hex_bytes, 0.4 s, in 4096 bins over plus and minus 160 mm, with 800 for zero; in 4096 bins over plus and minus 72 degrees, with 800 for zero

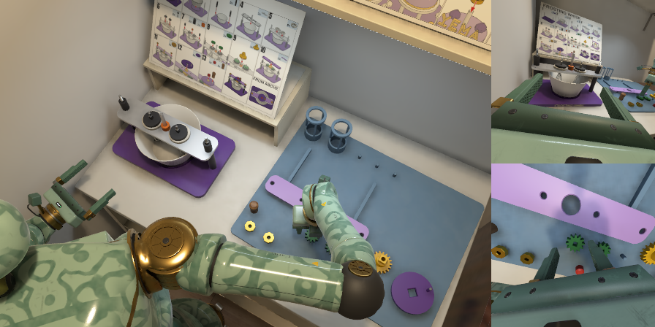R 127 1151 367, 0 100 0, 100 0 -4, 56. L -428 1046 476, 70 -4 72, 72 1 -70, 110. Base. Camera 2025, -4 90 44, 100 4 0

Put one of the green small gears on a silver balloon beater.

7DD83081E8038018097E1800800800800800800000800800800
